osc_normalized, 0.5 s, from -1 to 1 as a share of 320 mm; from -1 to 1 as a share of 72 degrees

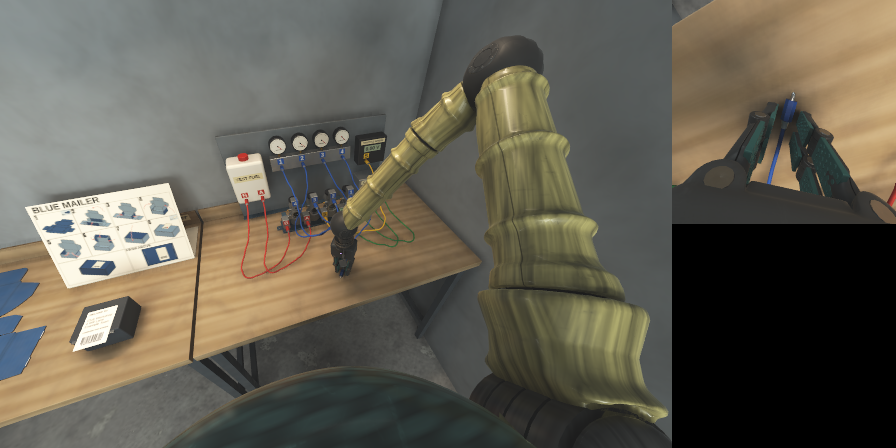R 629 -207 25, 4 -3 -100, 60 80 0, 28. Base. Head -17 44. Camera 129 -24 759, 69 -21 -69, -29 -96 0

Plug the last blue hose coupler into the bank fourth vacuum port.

[0.000, 0.000, 0.002, 0.000, 0.000, 0.000, 1.00, 0.000, 0.000, 0.000, 0.000, 0.000]
